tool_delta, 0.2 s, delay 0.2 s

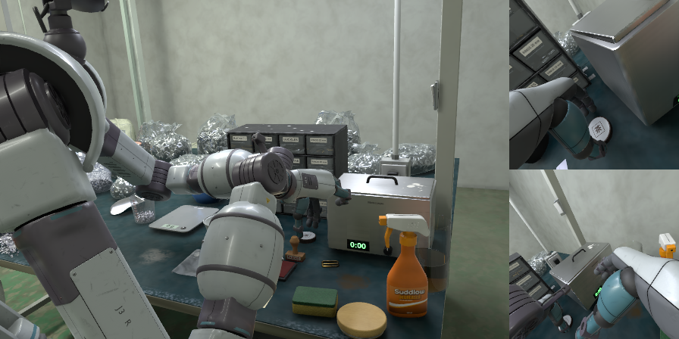R 114 348 973, 2 61 79, 100 -1 -3, 113, tips 22 -8 153, 30 125 154, 6 125 154. L 119 523 1189, -1 100 0, -57 -1 -82, 67, tips 22 -16 153, 30 -102 155, 6 -104 154. Camera 1293, -2 27 96, 100 7 0

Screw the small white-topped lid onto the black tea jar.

R500500500500500500501m500500500 L500500523500500500503t500504500i500499500m500501500
